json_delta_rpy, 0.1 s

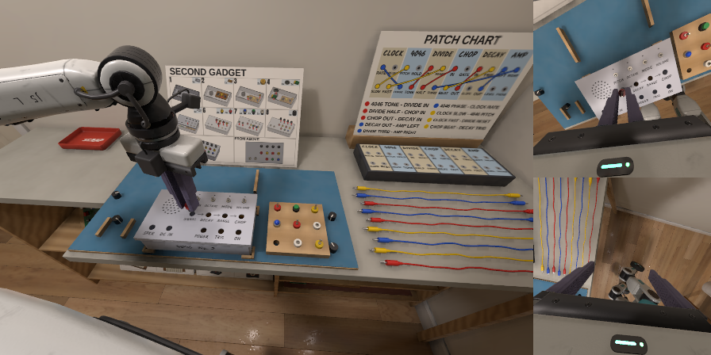R 300 -386 254, 0 0 -100, -94 -33 0, 128. L 362 272 106, 0 0 -100, -3 -100 0, 16. Base. Camera 148 24 457, 68 21 -70, 30 -95 0

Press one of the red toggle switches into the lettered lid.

{"left": {"position": {"x": -0.4, "y": -0.8, "z": -3.9}, "grip": 0.00}}
